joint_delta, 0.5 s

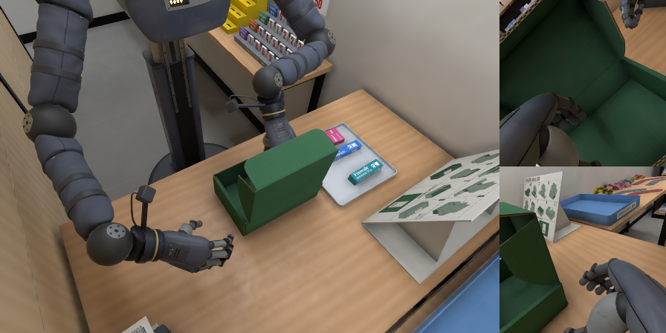R joints 37 34 -30 62 98 -69 -19, 579 -199 110, -35 63 -69, 88 48 0, 64, tips 15 7 124, 21 87 126, 4 86 125, -13 87 121, -28 89 109. L joints 38 26 -66 110 12 -81 60, 492 36 97, 3 -1 -100, -99 17 -3, 62, tips 15 -8 124, 21 -85 125, 4 -85 125, -13 -86 122, -27 -88 109. Torso joints 780. Base. Camera 856 -309 734, -50 36 -79, 54 84 4

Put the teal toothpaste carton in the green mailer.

R501500500499500500501501t500501500i500500500m500500500r500500500l500500500 L455603552626515423553488t500494500i500505500m500506500r500508500l499509500 B500500500
